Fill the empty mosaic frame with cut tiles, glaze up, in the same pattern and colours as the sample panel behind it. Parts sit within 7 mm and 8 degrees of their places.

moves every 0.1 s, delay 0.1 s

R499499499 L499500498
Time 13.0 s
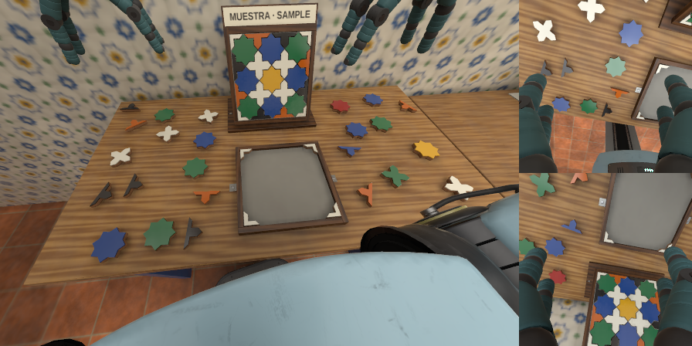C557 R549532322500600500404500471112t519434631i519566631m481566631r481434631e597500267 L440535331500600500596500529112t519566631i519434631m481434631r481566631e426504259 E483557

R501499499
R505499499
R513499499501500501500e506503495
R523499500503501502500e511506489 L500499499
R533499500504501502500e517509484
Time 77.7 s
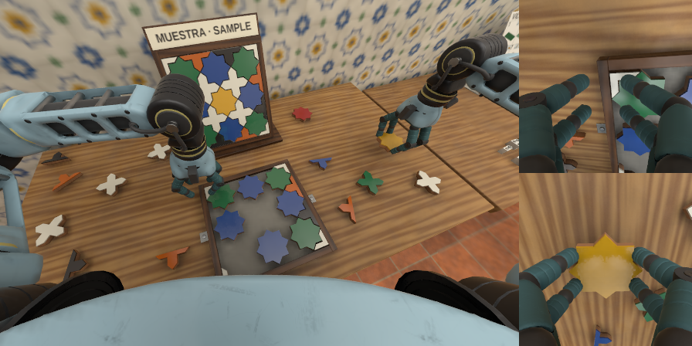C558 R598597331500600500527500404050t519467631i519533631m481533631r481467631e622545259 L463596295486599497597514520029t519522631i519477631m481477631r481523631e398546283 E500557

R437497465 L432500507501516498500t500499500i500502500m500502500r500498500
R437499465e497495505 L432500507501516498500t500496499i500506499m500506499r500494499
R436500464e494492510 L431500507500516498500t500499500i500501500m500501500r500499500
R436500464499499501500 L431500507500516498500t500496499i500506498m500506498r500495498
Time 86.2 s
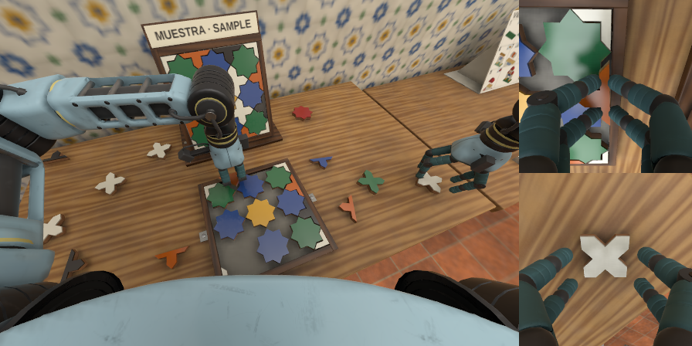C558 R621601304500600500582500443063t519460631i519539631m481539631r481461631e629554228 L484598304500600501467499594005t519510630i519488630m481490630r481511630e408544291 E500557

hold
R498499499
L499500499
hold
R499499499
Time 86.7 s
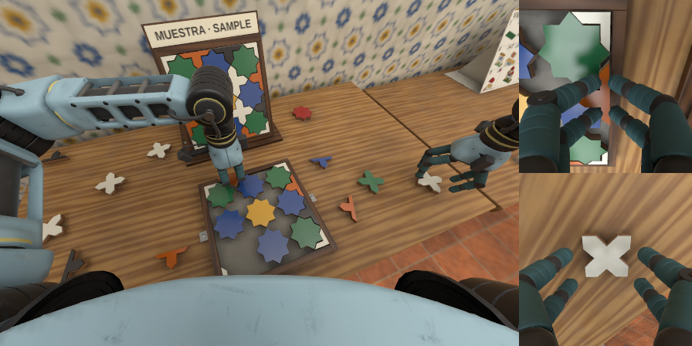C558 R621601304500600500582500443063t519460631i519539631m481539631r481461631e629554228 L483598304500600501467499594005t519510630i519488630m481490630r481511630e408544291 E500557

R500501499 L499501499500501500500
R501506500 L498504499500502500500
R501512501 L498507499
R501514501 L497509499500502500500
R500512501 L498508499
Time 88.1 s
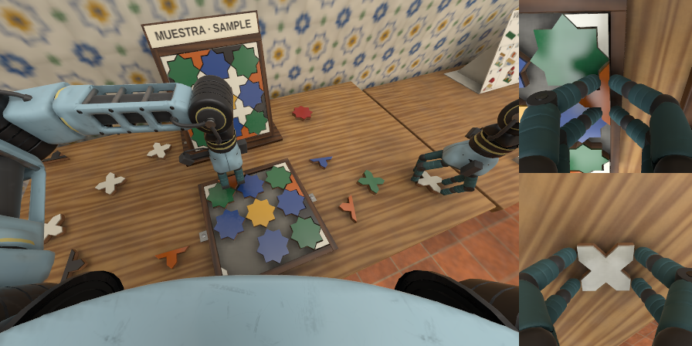C558 R621607305500600500582500443055t519465631i519536631m481536631r481465631e629554228 L483601304500600500469500595007t519511631i519488631m481489631r481512630e407546290 E500557

Rt500505500i500495500m500495500r500505500
Rt500502500i500496500m500496500r500503500 Lr500502500
Rt500505500i500491499m500491499r500508499 Lr500499500
Rt500508499i500486498m500486498r500513498 Lr500499500
R499497499i500486497r500514497 L499497499
R499490499 L499490499
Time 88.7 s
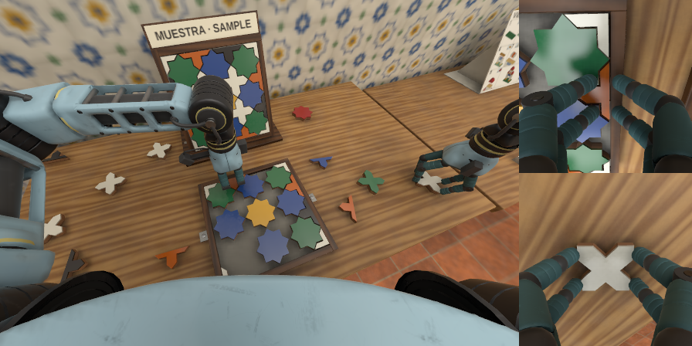C558 R621607305500600500582500443050t519467631i519533631m481533631r481467631e629554228 L483601304500600500469500595014t519514630i519484630m481486630r481515630e407546290 E500557

R496481499 L493484500t500502500i500499500m500498500r500502500
R489472498500499500500 L478481502500501500500t500503500m500497500r500503500
R477469497 L460484505i500498500
R462472495500498500500 L443489508m500498501r500502501
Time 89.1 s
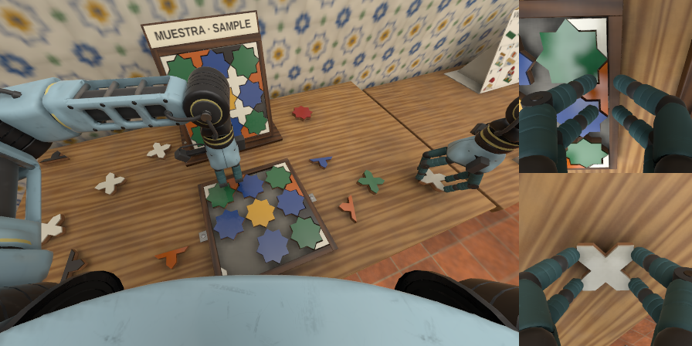C558 R620602304500600500583500444049t519467631i519533631m481533631r481467631e628554228 L481597304500600500470499595016t519516630i519483630m481484630r481516630e405545289 E500557

R450480494500498500500 L432494509t500501501e452501458
R443488493500498500500 L427498510
R440495493499498500500 L425500510500501500500
R439498493499498500500 L425500510i500500501
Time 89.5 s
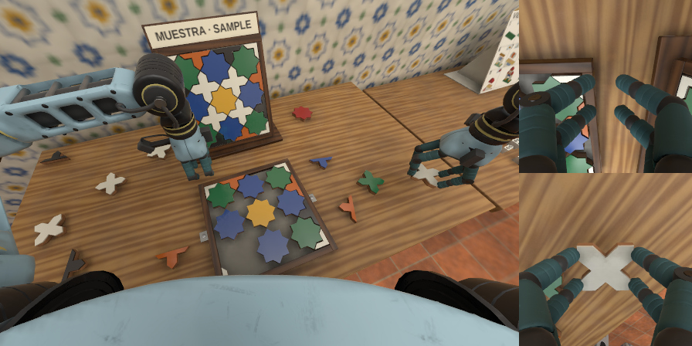C558 R607595303500600501584500445049t519467631i519533631m481533631r481467631e629553231 L462595308501600500470500595019t519518631i519482631m481482631r481518631e391546277 E500557

R438500493499497501500 L424500510500501501500
R438500492500497501500 L424500510
R438500492 L424500510
R437500492500498501500e492486536 L424500510500501501500
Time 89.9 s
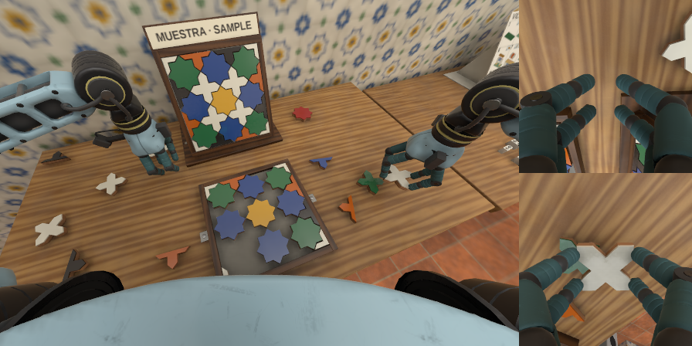C558 R588595302501600500585499448049t519467631i519533631m481533631r481467631e629551238 L438595312501600500471500596020t519518631i519482631m481482631r481518631e380548261 E500557

R437500492500498501500e490481540 L424500511
R438500492500497501500e486480544 L424500511
R439500492e481480547 L424501510
R439500493500498501500 L424500510
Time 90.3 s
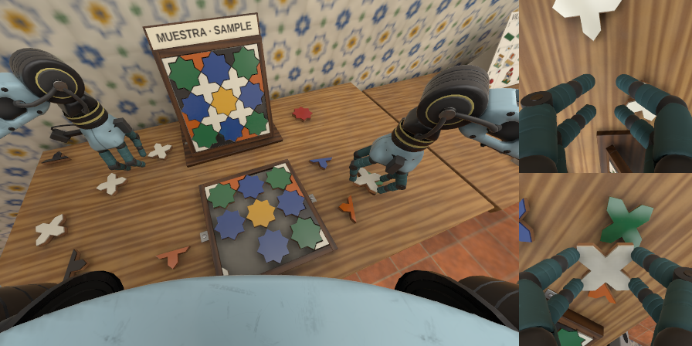C558 R568595300501600501586500450049t519467631i519533631m481533631r481467631e626546250 L414596315501600500472500596020t519518631i519482631m481482631r481518631e376550250 E500557

R438500492500498501500 L424500510500501501500
R438500492500497501500 L424500510
R438500492 L425500511
R438500493499497501500e456483549 L425500511
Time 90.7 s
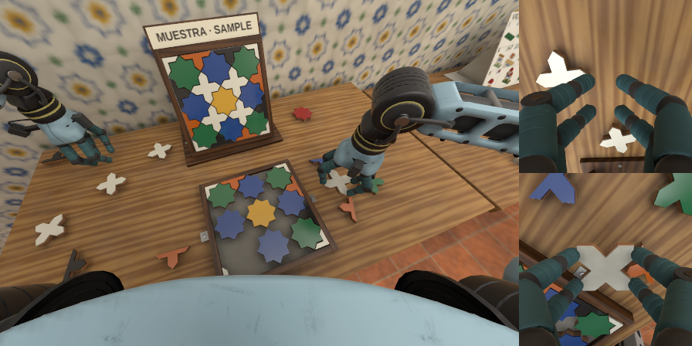C558 R549595298501600501588500452049t519467631i519533631m481533631r481467631e618540266 L390596319501600500473501596020t519518631i519482631m481482631r481518631e375551245 E500557

R438500493 L425500511501501502500
R438500493500498501500 L425500510
R440501492500498501500 L427501510
R443503492500498501500 L433505509e510495529
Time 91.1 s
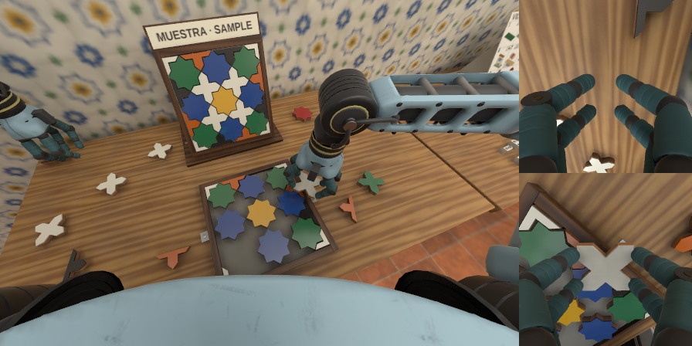C558 R529595296501600500589499454049t519467631i519533631m481533631r481467631e604535282 L366596323501600500474500596020t519518631i519482631m481482631r481518631e376551248 E500557

R450505493500498501500 L443510508
R462508495 L458515506500501502500
R473509496500499502500 L473516503
L487512501
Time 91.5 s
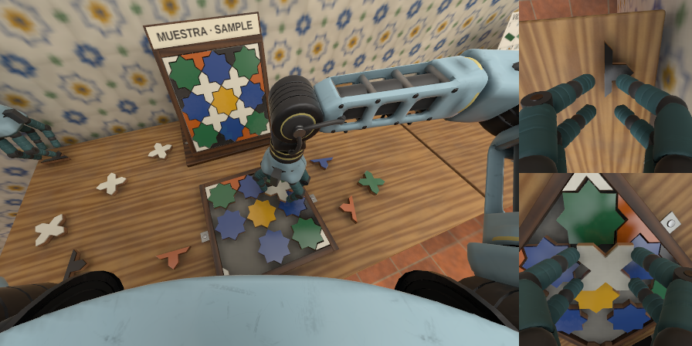C558 R513597294501600500590499456049t519467631i519533631m481533631r481467631e588533291 L347599326502600500474500597020t519518631i519482631m481482631r481518631e379550256 E500557

L495506500
hold
R500500499
hold
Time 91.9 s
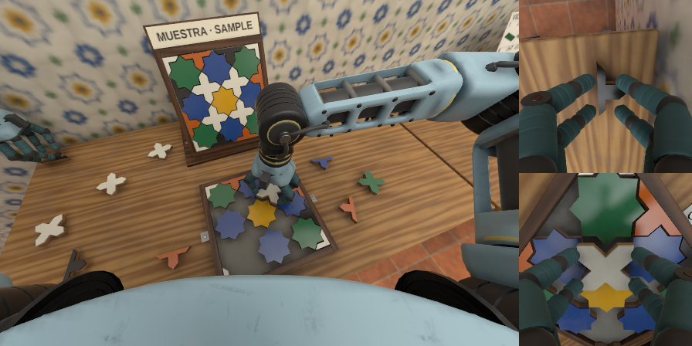C558 R509598293500600500590500457049t519467631i519533631m481533631r481467631e585534293 L343602326500600500475500597020t519518631i519482631m481482631r481518631e380550259 E500557

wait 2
L502498499
R503500499 L503498499
L503498499
hold
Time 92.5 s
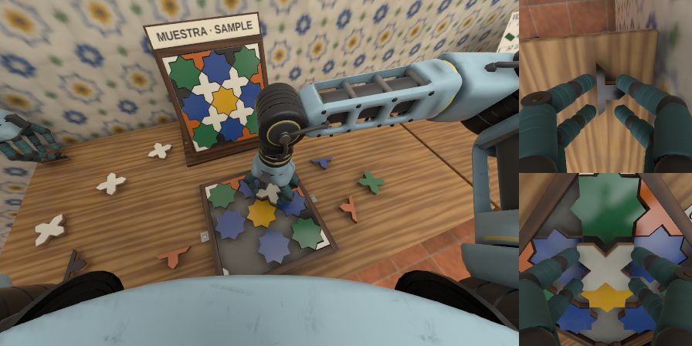C558 R509598293500600500590500457049t519467631i519533631m481533631r481467631e585534293 L344602326500600500475500597020t519518631i519482631m481482631r481518631e380550259 E500557

hold
hold
R501503499 L503505498500499500500
R501506499 L504511497
R501508499 L505514496
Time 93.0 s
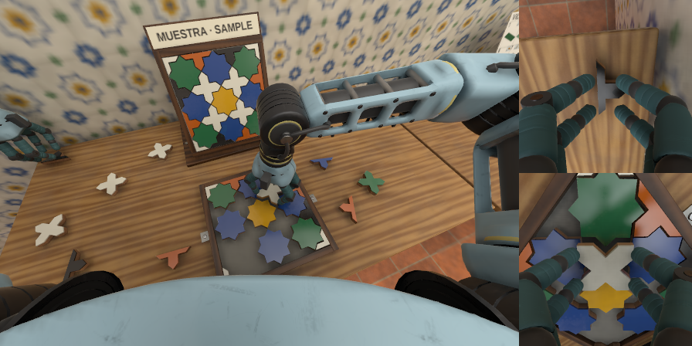C558 R509599294500600500590500457049t519467631i519533631m481533631r481467631e585534292 L344602326500600500474500597020t519518631i519482631m481482631r481518631e380550258 E500557

R501508499 L504513496500499500500
R501506499 L503509497
R501504499t500506499i500491499m500490498r500510499 L502506498t500494500i500506500m500506500r500494500
Rt500502500i500497500m500497500r500503500 L501503499
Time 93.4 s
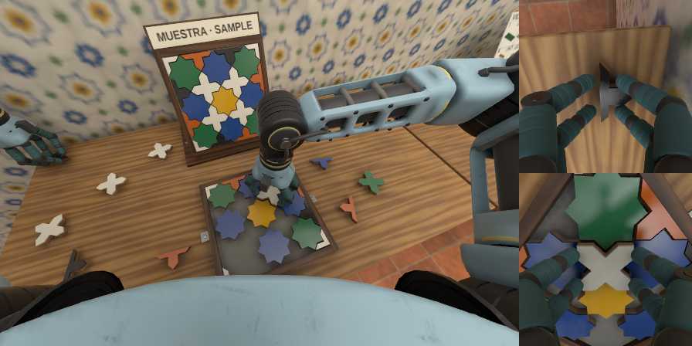C558 R509601294500600500590500457049t519467631i519533631m481533631r481467631e585535293 L345607326500600500473500596020t519518631i519482631m481482631r481518631e379551257 E500557

Rt500499500i500501500m500501500r500499500 L501501499t500494500i500506500m500506500r500494500
Rt500497500i500503500m500503500r500497500 Lt500494500i500506500m500506500r500494500
Rt500496500i500504500m500504500r500496500 Lt500494500i500504500m500506500r500494500
Lt500497498i500504498m500504498r500496498
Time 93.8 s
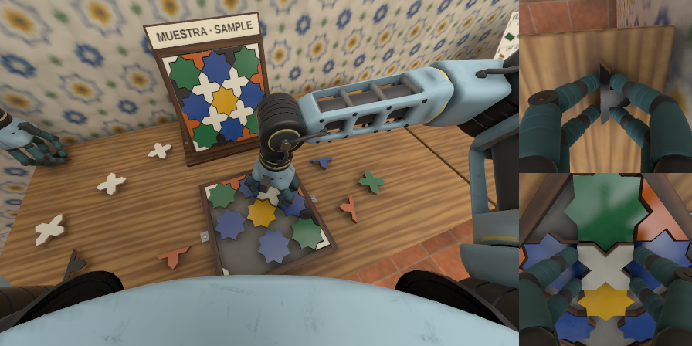C558 R509602293500600500590500457053t519466631i519535631m481535631r481466631e585536293 L345608326500600500473500596007t519511632i519488632m481488632r481512632e379552257 E500557

Lt500494497i500510496m500509496r500492496
Rt500499500 Lt500492495i500515493m500514493r500487493
R501498499r500499500 L501498499t500491496i500515493
R501492499 L501491499r500487494
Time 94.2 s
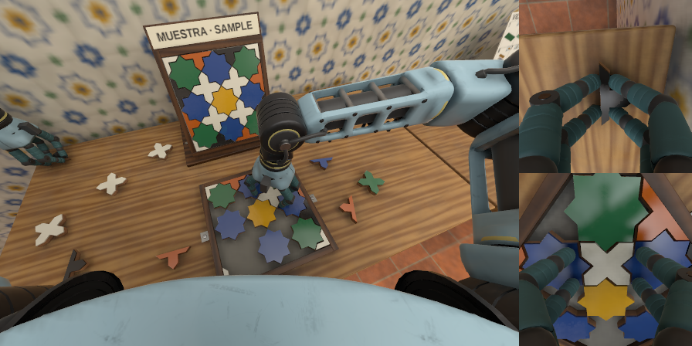C558 R509602294500600500590500457059t519463631i519538631m481538631r481463631e585536293 L345608326500600500473500596005t519510631i519488632m481489631r481511631e379552257 E500557

R503485499t500498500i500502500m500502500r500498500 L503482498501501500500
R510481500 L511472496501509500500
R519482501500502500500e517491490 L523466493500519500500
R530485502500503500500 L541470489500528500500
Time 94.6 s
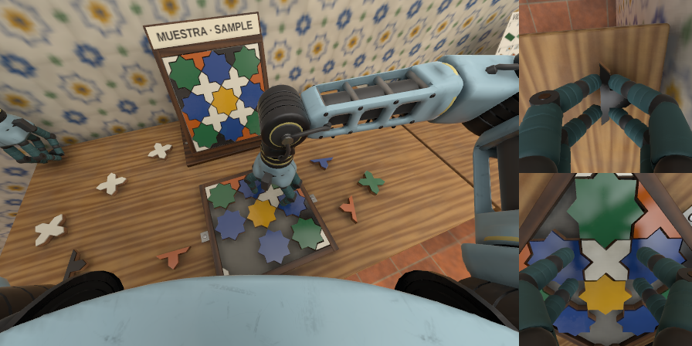C558 R510598294500600500590500457061t519461631i519539631m481539631r481462631e586534292 L346604325500600500475500597005t519510631i519489631m481489631r481511631e379551255 E500557

R537487504500504500500 L556478485500534500500
R541490504500504500500 L567488482500538500500
R543491505500505499500 L571494481500540499500m500510495r500491496
R543493504500505499500 L573498480499540499500m500508496r500492496
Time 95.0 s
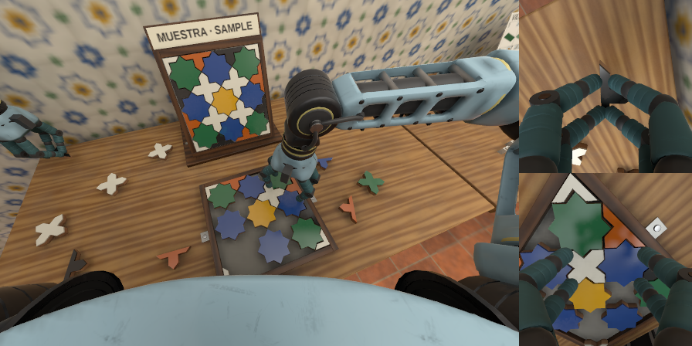C558 R520594295499600500588501453062t519461631i519539631m481539631r481461631e596533286 L360596322499600501509499600005t519510631i519489631m481494629r481506629e376550247 E500557

R544493505500505499500 L573499480499540499500
R544494504500504499500 L574500480499540499500
R544493504500504499500 L574499480499540499500
R544493504500504500500 L574500479499540499500
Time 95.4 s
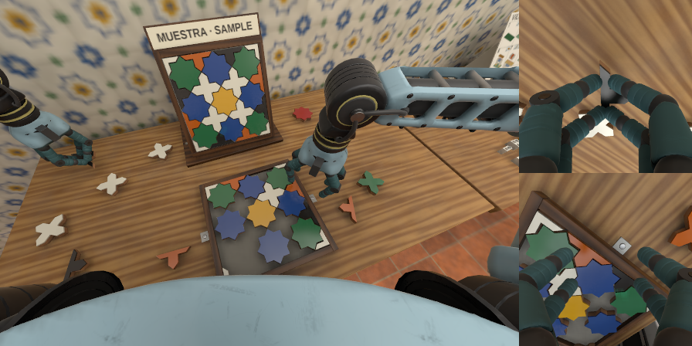C558 R534592297500600500586500449062t519461631i519539631m481539631r481461631e608535278 L383596316499600501550500586005t519510631i519489631m481494629r481506629e374551240 E500557

R544493505500505500500 L574500479499540499500
R544493505500505500500 L574500480499540499500
R544493504500505499500 L574500480499540499500
R544493504500504499500 L574500480499540499500
